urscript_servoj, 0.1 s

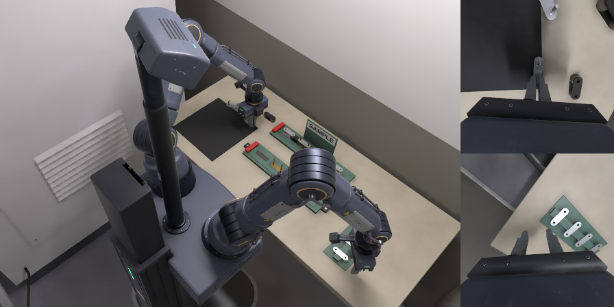R joints 20 10 -30 116 -13 40 4, 274 -466 77, 0 0 -100, 69 73 0, 38. L joints 9 44 17 99 -44 49 -60, 485 178 19, 0 0 -100, 99 -12 0, 4. Torso joints 534. Base. Camera -344 -578 1225, 43 45 -78, 74 -67 1
servoj([0.3440, 0.1797, -0.5208, 2.0271, -0.2210, 0.7017, 0.0620]) # right
rq_move(168) # right
servoj([0.1494, 0.7733, 0.2906, 1.7256, -0.7754, 0.8514, -1.0515]) # left
rq_move(245) # left
set_torso([0.534])
set_base([0.000, 0.000, 0.0000])

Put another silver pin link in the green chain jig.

servoj([0.1493, 0.7621, 0.2961, 1.7248, -0.7679, 0.8631, -1.0572]) # left
rq_move(255) # left
